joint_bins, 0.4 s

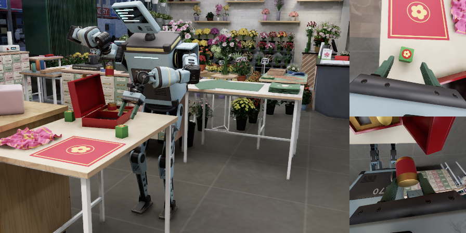R joints 143 37 -105 113 142 -103 60, 312 -176 285, -53 -15 -83, 25 -97 2, 52. L joints 101 28 -82 72 60 -60 36, 716 166 103, 56 -13 -82, -22 -97 0, 71. Torso joints 442. Base. Camera 2166 991 525, -90 -35 -25, -37 93 2

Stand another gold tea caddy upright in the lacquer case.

96 79 116 79 89 117 65 109 127 128 128 128 128 129 128 165 129 128 128 128
